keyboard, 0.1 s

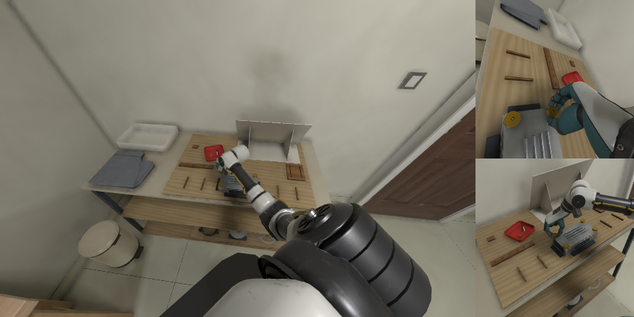R -78 682 565, 0 100 0, -72 0 69, 15, tips 14 33 124, 25 62 125, 6 63 125, -10 40 60, -21 40 54. Base. Head -39 45. Camera 760, 0 71 70, 100 0 0

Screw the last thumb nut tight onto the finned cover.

> e10 x14 thumb 0 -2 1 middle 0 1 0
